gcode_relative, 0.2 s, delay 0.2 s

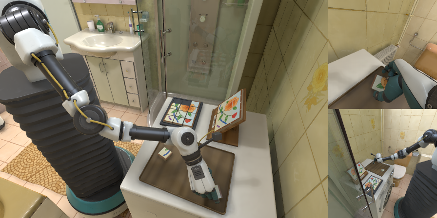R 384 -710 32, 40 -19 -90, -43 -90 0, 39, tips 15 10 124, 15 84 125, 6 44 74, -10 40 66, -21 39 59. Base. Camera 108 -892 674, 34 67 -66, 88 -48 -4

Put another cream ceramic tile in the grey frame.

G91 G1 X0.1 Y0.3 Z-2.5 A0.0 B0.0 C0.0 S39.2
